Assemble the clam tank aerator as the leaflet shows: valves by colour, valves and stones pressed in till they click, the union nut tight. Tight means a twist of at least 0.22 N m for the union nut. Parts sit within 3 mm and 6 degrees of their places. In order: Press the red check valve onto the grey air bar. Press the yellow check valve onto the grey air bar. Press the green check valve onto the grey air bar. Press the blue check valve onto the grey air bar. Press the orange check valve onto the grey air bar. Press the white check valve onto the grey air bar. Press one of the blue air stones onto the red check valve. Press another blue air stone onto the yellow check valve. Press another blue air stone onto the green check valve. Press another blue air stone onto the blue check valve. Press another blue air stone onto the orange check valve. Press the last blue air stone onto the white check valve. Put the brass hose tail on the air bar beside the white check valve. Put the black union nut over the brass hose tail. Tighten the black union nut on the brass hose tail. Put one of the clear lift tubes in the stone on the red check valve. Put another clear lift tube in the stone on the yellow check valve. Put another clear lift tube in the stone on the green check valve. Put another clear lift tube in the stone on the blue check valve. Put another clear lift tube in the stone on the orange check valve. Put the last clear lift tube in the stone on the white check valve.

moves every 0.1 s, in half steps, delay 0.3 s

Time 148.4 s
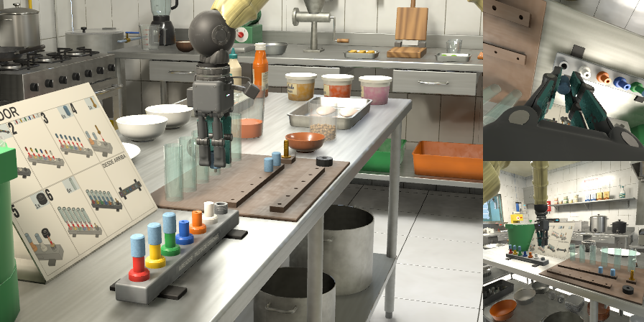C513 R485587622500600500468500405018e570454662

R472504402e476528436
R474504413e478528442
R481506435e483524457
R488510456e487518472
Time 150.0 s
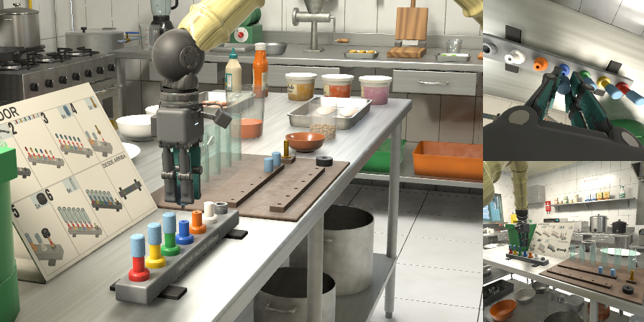C513 R474593583500600500468500405018e559466634

R502524501
R500532500
R500532500
hold
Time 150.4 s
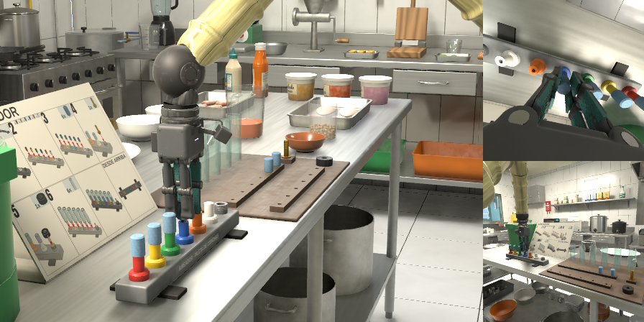C513 R474598583500600500468500405018e556469633

R500518500
R500506500
R500500500
R500498500
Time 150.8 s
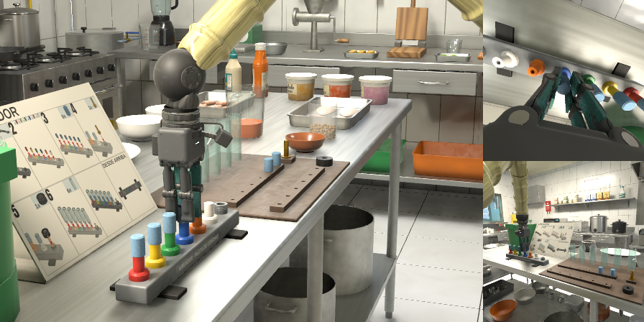C513 R474600583500600500468499405018e556470633

hold
hold
R500500500502500501520
R500502500e498502503
R501502498500500500500e496504507
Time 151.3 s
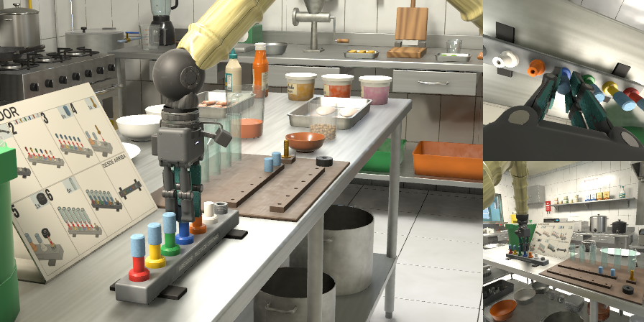C513 R474600583500600500468500405018e556470633

hold
R500494500
R500486500
R500470500
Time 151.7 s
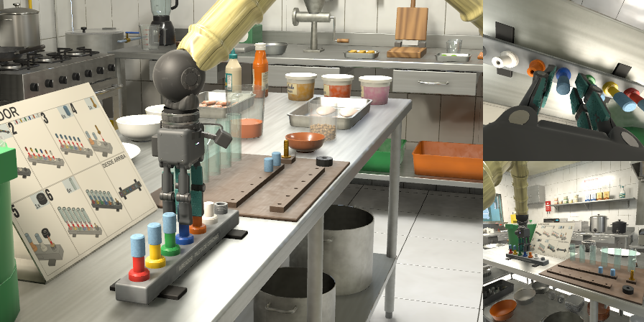C513 R474600583500600500468500405038e556470633

R503456507
R512456537500500500503
R522466572500500500503
R528480595
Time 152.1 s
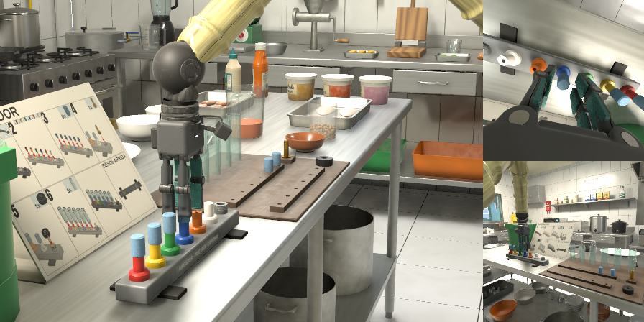C513 R474595583500600500468500405038e557468634

R530490602e525468574
R530496602
R530498602
R532498603
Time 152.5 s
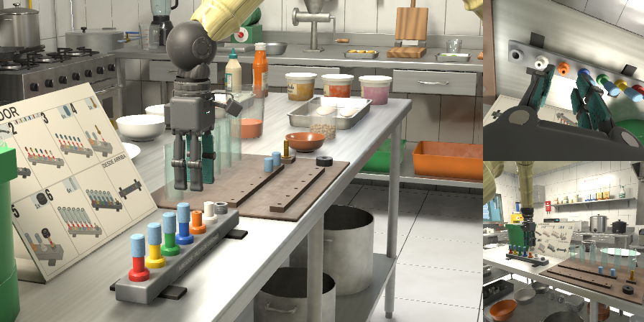C513 R479589600499600500468500405041e563460644

R530500602
R529500604e526486573
R529500604
R530500602
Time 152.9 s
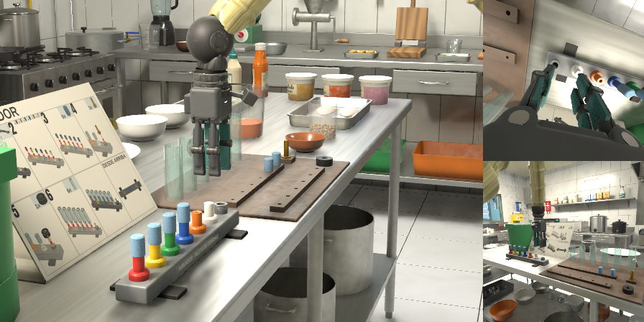C513 R485589623499600500468499405041e569455660

R531500600
R530498602e533494570
R529498604
R531500605
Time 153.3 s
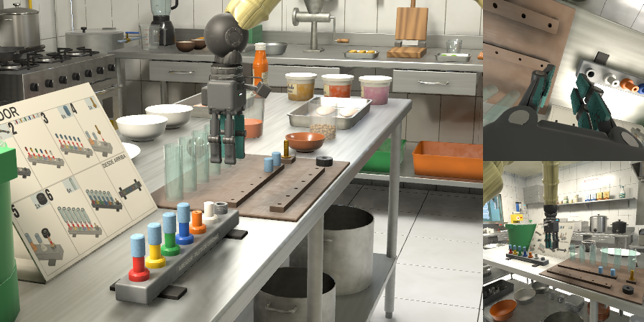C513 R492589646499600500468499405041e576451676

R530500602
R530500599
R529500601e540504566
R530500602
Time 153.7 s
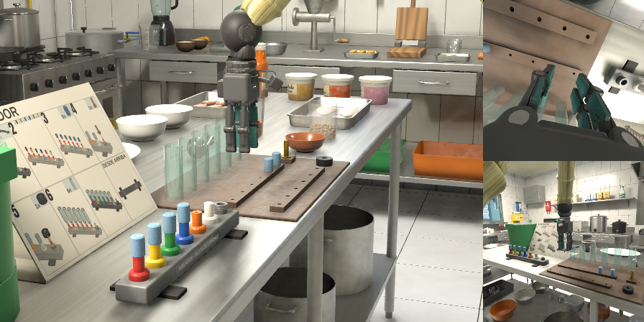C513 R499589669499600500468499405041e584450691

R529502604
R529506601
R529514597e533516558
R526530587e521524555
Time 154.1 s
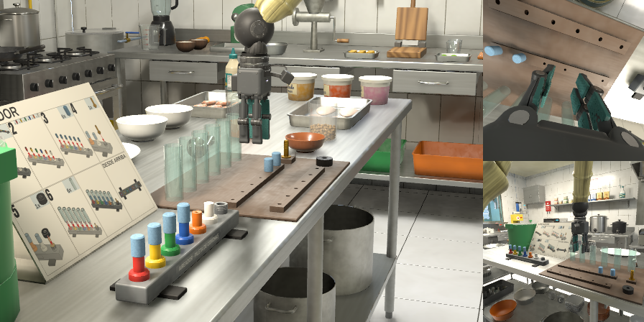C513 R506589693499600500468499405041e593451706

R522546575500500500500e504526541
R513546545e490522522
R505536518e483516508
R502520504e487508498
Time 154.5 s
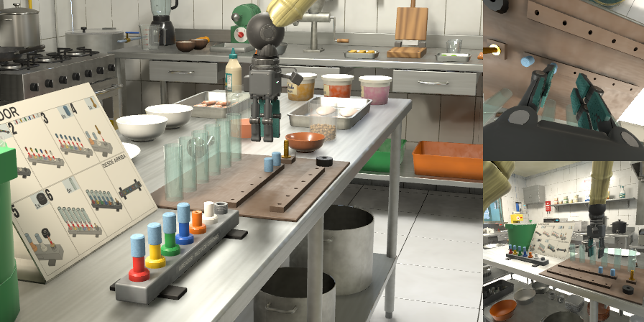C513 R512594713500600499468499405041e600455719

Re493502496
hold
hold
hold
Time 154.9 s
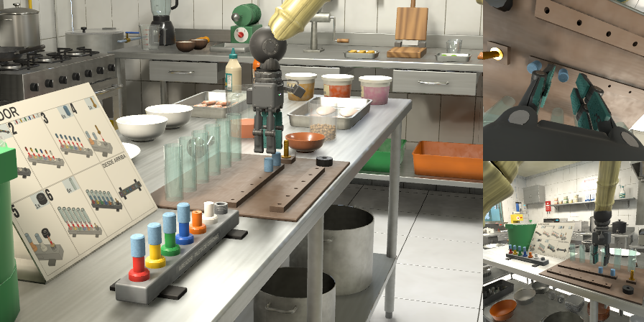C513 R513601718500600500468499405041e598459723

hold
R499498497
hold
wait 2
R501516498
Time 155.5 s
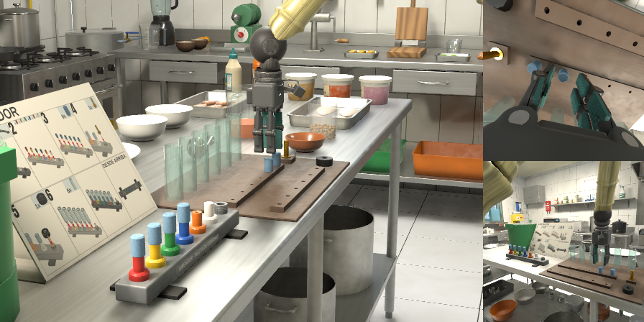C513 R513601718500600500468500405041e598458723

R503534499
R503544499
R500542500
R501530498e482516505
R501516498500500500460e489510505
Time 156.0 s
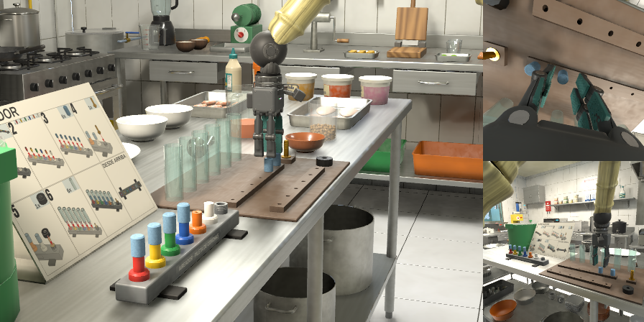C513 R513605718500600500468500405041e596460722

Re496504502
hold
hold
hold
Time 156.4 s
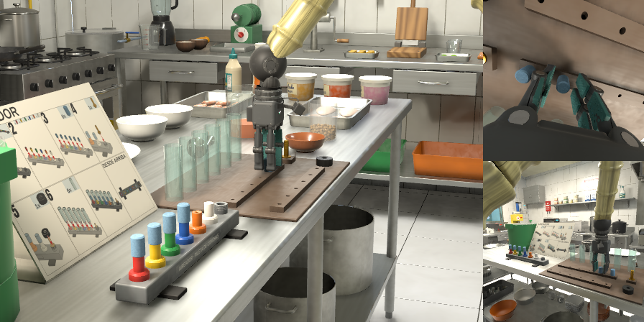C513 R513612718500600500468500405038e592463723

R501494498
R499488497
R499474497
R499456497
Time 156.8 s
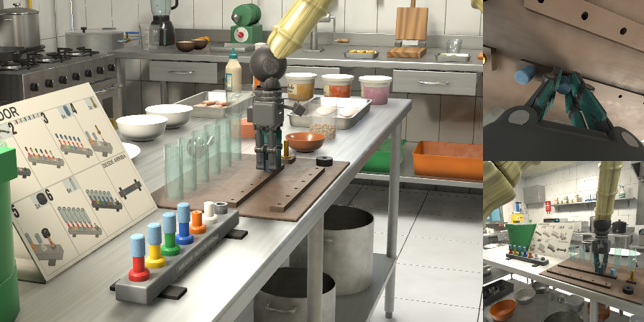C513 R513612718500600500468500405018e592463723

R497432486e536470493
R493416471e537464484
R483418446e522464467
R477434422e504468455
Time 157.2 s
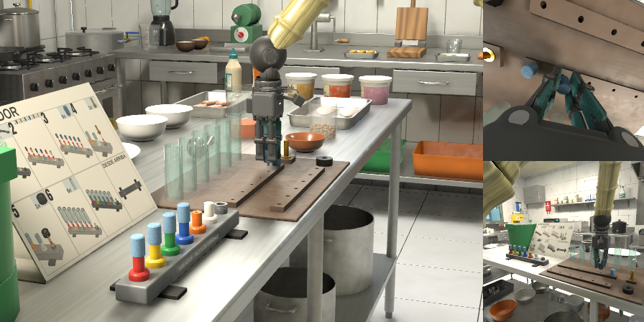C513 R513605717500600500468500405018e595460722

R474458406e483476446
R471476399e470484444
R471490396e461490443
R469496395e460494442
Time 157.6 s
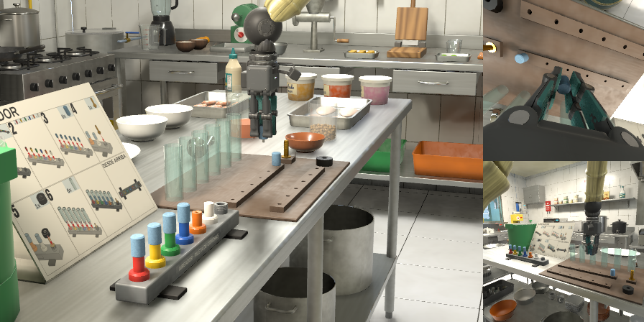C513 R509589704500600500468500405018e600452715

R469498395e458498441
R469500395e459500439
R470500393e460502437
R470500393e461504436
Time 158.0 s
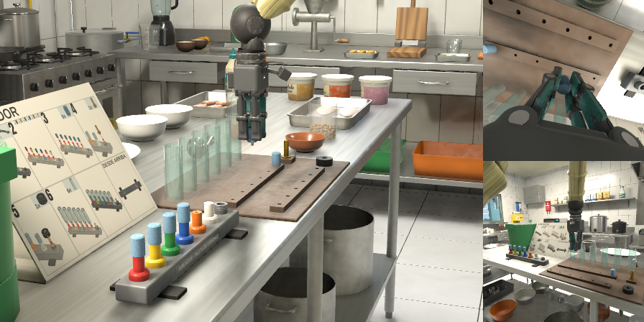C513 R503586681500600500468500405018e592449701

R469500395e463506437
R469498395e463508437
R469500395e466508436
R469500395e467512434
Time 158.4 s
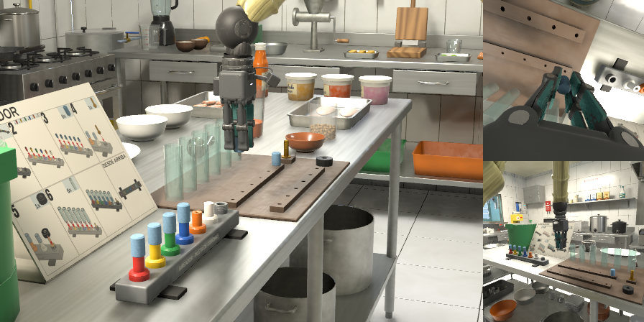C513 R496586657500600500468500405018e583449686

R469500395e470514434
R471500396500500500500e470516434
R469498395e471518432
R469500395e471520432
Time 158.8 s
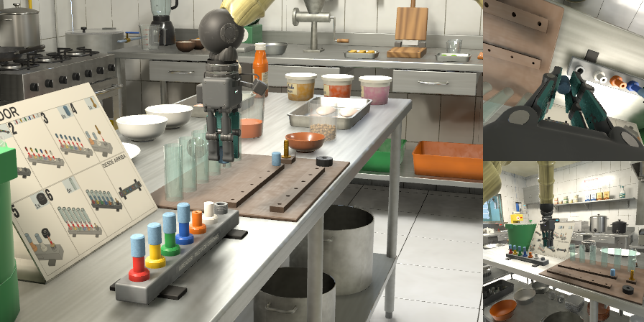C513 R489587633500600500468500405018e575451671

R472502402e474520435
R473506410499500502500e477522441
R481508432e481520456
R488508456e487516472
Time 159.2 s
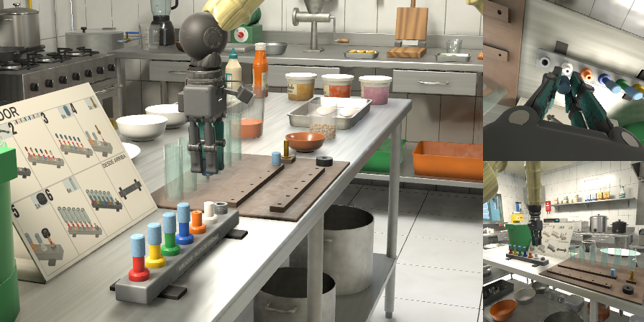C513 R482587610501600500468501405018e568455655

R494506479e493508488
hold
hold
hold
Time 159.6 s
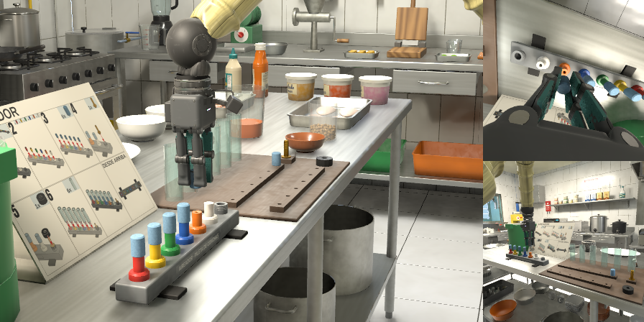C513 R478588596500600500468500405018e563460645

hold
hold
hold
R501500503
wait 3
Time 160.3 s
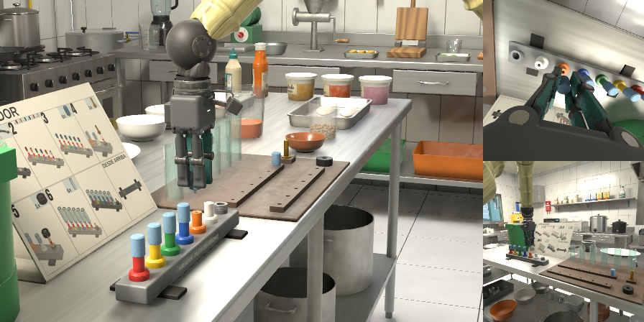C513 R478589596500600500468500405018e563460644

R501520498
R503538499
R501542498
R500534500
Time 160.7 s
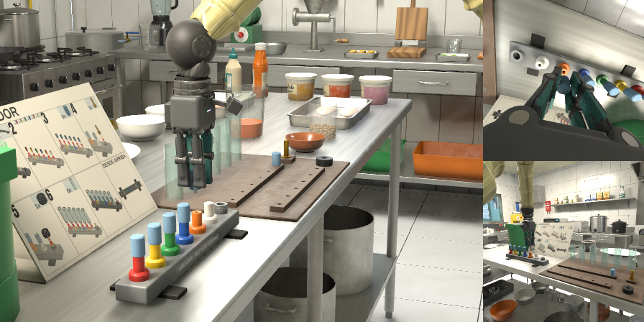C513 R478589597500600500468500405018e563460645

R502528501499500502500
R501522498
R500526500
R500532500
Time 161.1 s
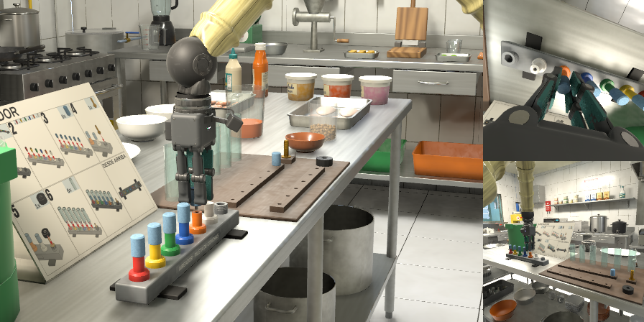C513 R478597597500600500468500405018e560464643

R500526500
R500522500
R500510500
R500500500
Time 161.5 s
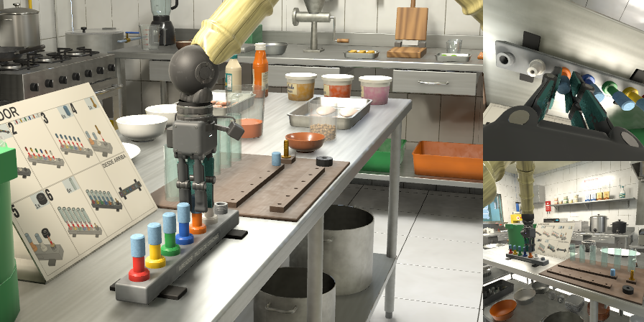C513 R479600597499600499468499405018e559465642

R500496500
hold
R500496500500500500500
hold
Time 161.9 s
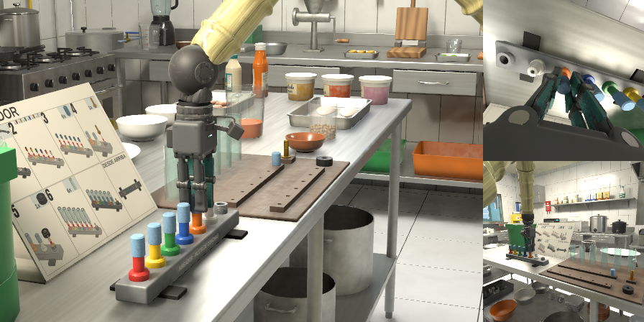C513 R479600597500600499468499405018e559465642

R500496500500500500520
R500498500
R501502498
hold
hold
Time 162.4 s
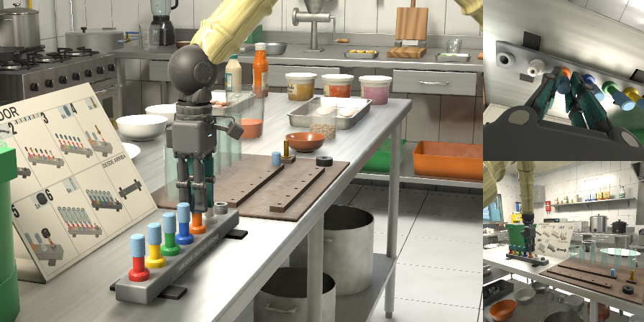C513 R478599597500600499468499405024e559465643

R500496500
R500488500
R500470500e510488514
R503454507500500500503
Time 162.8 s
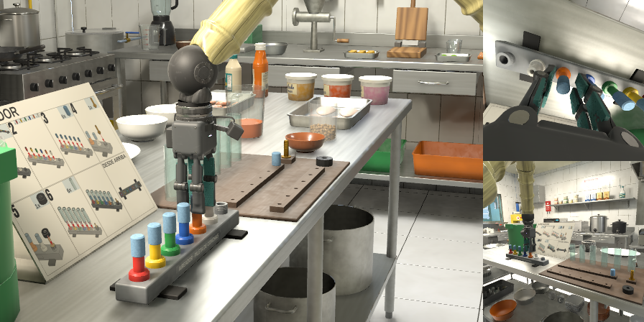C513 R478600597500600499468499405038e559465642

R512454539500500500503
R523466573
R528480595
R529492604
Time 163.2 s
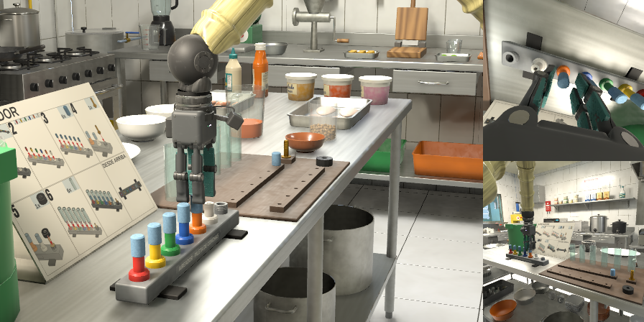C513 R479594597500600499468499405039e561462645

R531498605e527480575
R532498603e527484575
R532498603e528486569
R531498605e532488567
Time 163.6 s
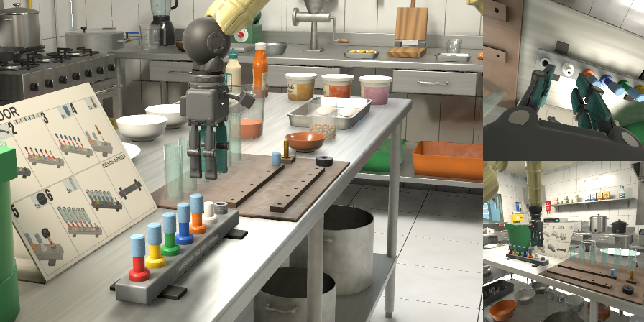C513 R484589617499600499468499405041e568455658

R530500602e533490566
R530500602e533492566
R530500602e534494564
R530500602e534496564
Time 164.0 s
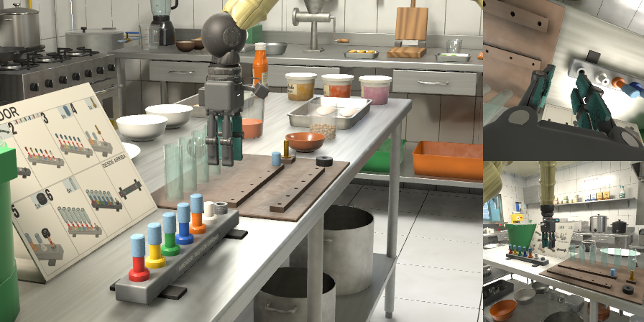C513 R491588640499600499468499405041e575451675

R530500602
R531500605
R531498605
R529498604e540504563
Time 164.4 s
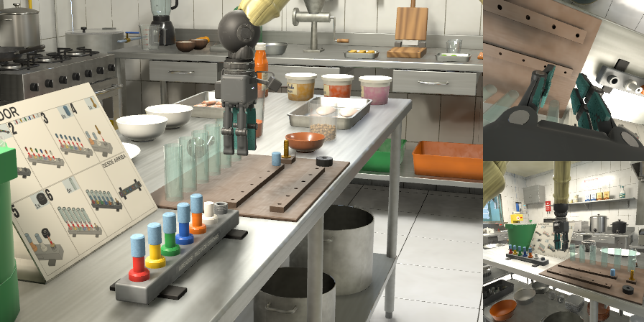C513 R498589663499600499468499405041e583450690

R530500602e540508563
R529500604e543508558
R530500602e543510555
R532500603e541510554
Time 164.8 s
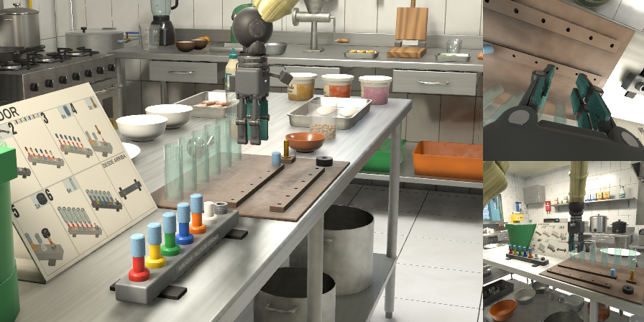C513 R505588687499600499468499405041e593450705

R530506602e538514552
R529516601e530520549
R524532590e517526543
R520546574e503528536
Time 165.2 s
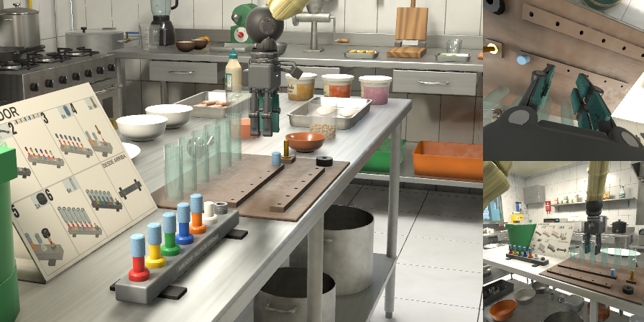C513 R512589710499600499468499405041e603453719

R513546545e490524522
R505538518e482516509
R501520503e486508500
R501506498e495502497
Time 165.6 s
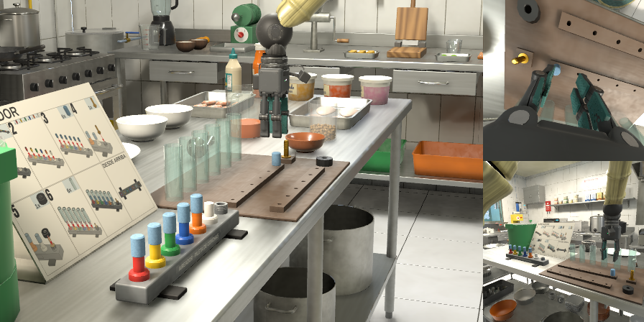C513 R517596730500600499468499405041e608459730

R501498498e499498497
Re498498499
hold
hold
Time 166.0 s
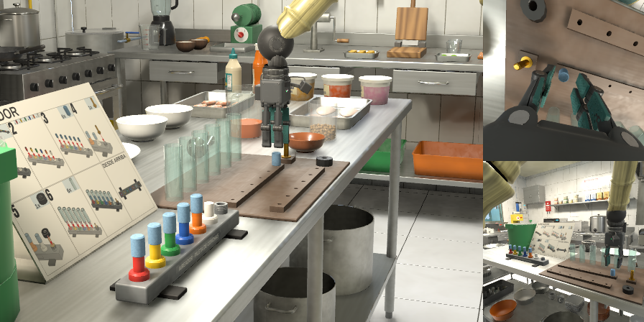C513 R518601733500600500468500405041e606461731

hold
R499498497
hold
hold
R501500498
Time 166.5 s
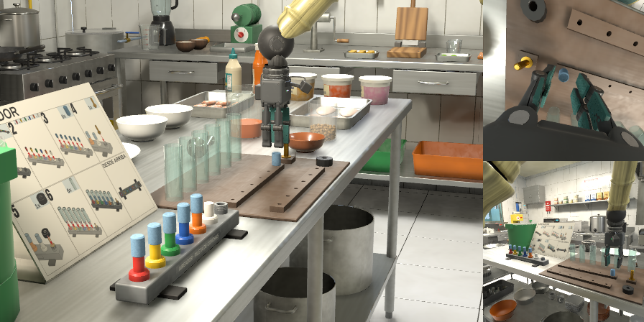C513 R518601733500600500468500405041e606461731

hold
R501508498
R503524499
R503538499
R501544498
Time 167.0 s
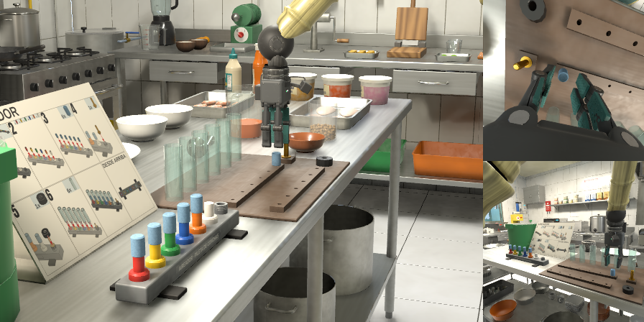C513 R518601732500600500468500405041e605461731

R501536498e481518504
R501522498e489514505
R501510498500500500460e493506503
R501502498e497502501
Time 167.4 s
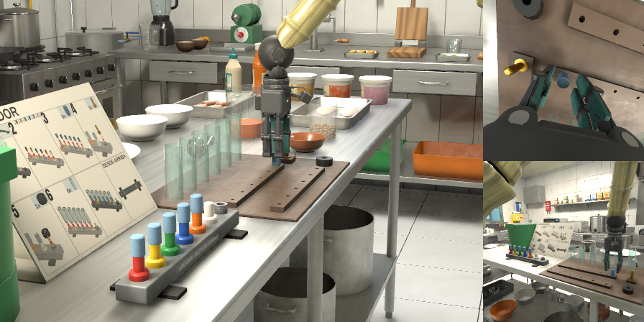C513 R518609732500600500468500405041e601464731

hold
hold
hold
hold
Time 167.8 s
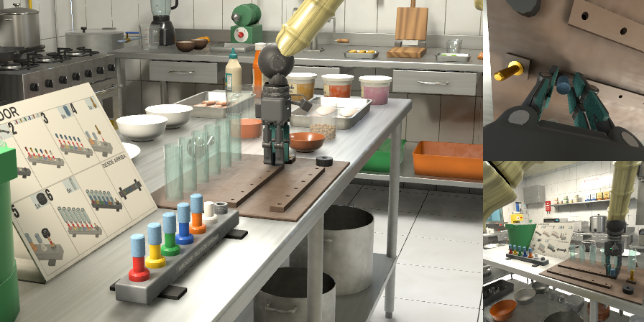C513 R518612732500600500468500405018e599466732

hold
R501494498
R501488498
R501472498
R499456497
R496432485e531470490
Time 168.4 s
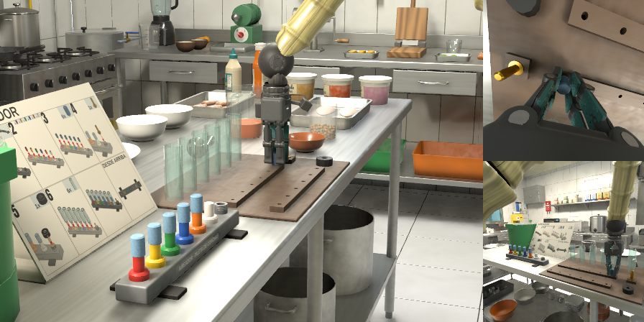C513 R518612732500600500468500405018e600465732

R491416470e535462480
R485418444e519460465
R478434421e501464455
R472458405e481472449
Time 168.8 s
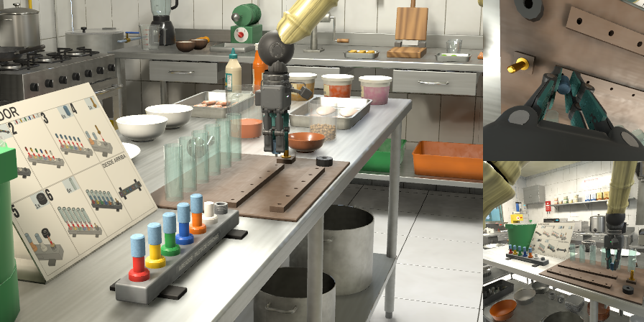C513 R518602731500600500468500405018e605461730

R470478398e468480447
R470490398e462486446
R469496395e459490446
R470500393e457492442
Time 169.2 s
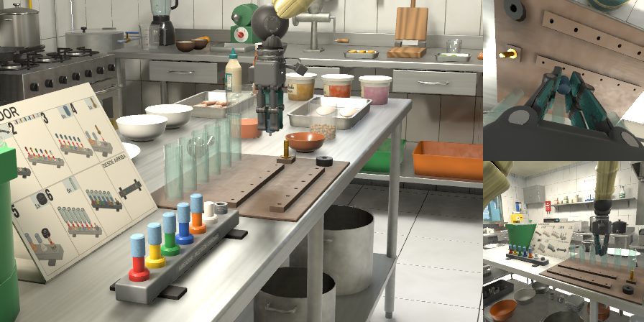C513 R513588715500600500468500405018e605453720

R470500393e458494441
R470500393e458496441
R470498393e459498439
R469498392e459500439
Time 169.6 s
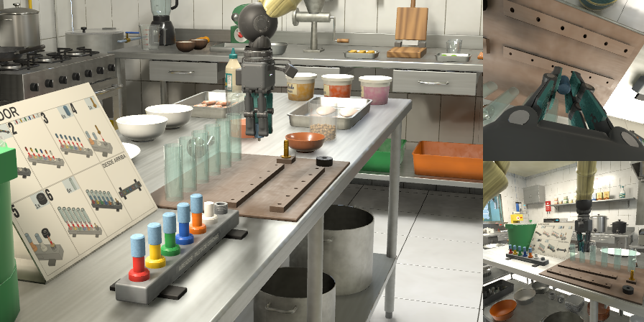C513 R507587692500600500468500405018e596450707

R467500394e460504437
R467500394e461504436
R470500393e464506435
R470498393e464508435
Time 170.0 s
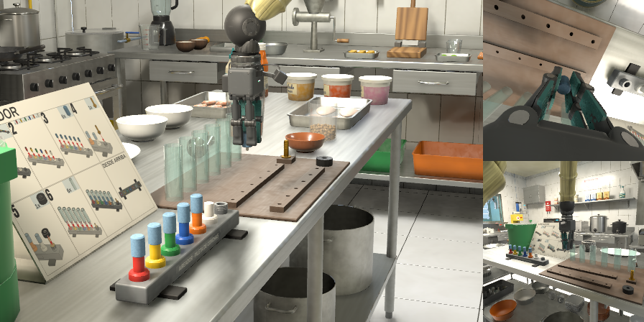C513 R500586668500600500468500405018e586449692

R467498394e465512433
R467500394e466514432
R469502395e468516433
R472502402502500501500e470518437
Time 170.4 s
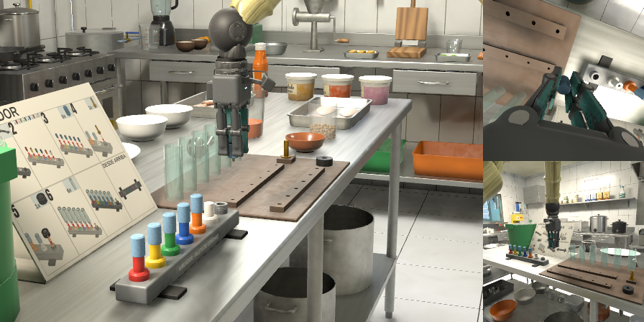C513 R493586644500600500468500405018e578450676

R473504410e473518443
R479508431e478516454
R487510455
R494506479
